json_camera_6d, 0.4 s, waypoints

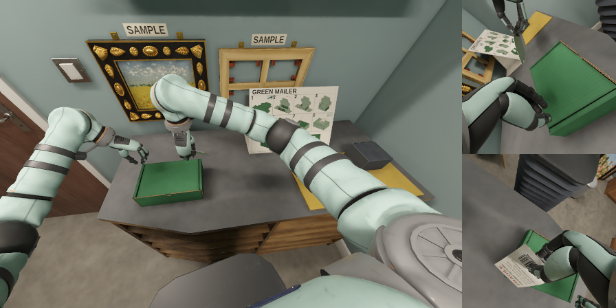R -126 -12 510, 5 14 99, -14 98 -13, 0, tips 13 35 103, 17 43 104, 4 43 104. L -335 27 559, -6 68 73, -95 20 -26, 9, tips 13 -29 104, 18 -50 105, 3 -50 105. Base. Head -18 44. Camera 568, 2 -67 -74
{"right": {"position": [-0.126, -0.012, 0.510], "rotation": [0.989, 0.131, -0.072, -0.139, 0.982, -0.129], "gripper": 0.000, "thumb": [0.013, 0.035, 0.103], "index": [0.017, 0.043, 0.104], "middle": [0.004, 0.043, 0.104]}, "left": {"position": [-0.335, 0.027, 0.559], "rotation": [0.318, 0.704, -0.635, -0.946, 0.196, -0.257], "gripper": 0.009, "thumb": [0.013, -0.029, 0.104], "index": [0.018, -0.050, 0.105], "middle": [0.003, -0.050, 0.105]}, "base": [0.000, 0.000, 0.000], "head": [-0.313, 0.763]}

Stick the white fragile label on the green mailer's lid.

{"right": {"position": [-0.209, 0.012, 0.516], "rotation": [0.985, -0.093, 0.144, 0.111, 0.986, -0.124], "gripper": 0.000, "thumb": [0.014, 0.045, 0.099], "index": [0.016, 0.035, 0.101], "middle": [0.004, 0.039, 0.102]}, "left": {"position": [-0.335, 0.027, 0.559], "rotation": [0.318, 0.704, -0.635, -0.946, 0.196, -0.257], "gripper": 0.009, "thumb": [0.013, -0.029, 0.104], "index": [0.018, -0.050, 0.105], "middle": [0.003, -0.050, 0.105]}, "base": [0.000, 0.000, 0.000], "head": [-0.312, 0.764]}
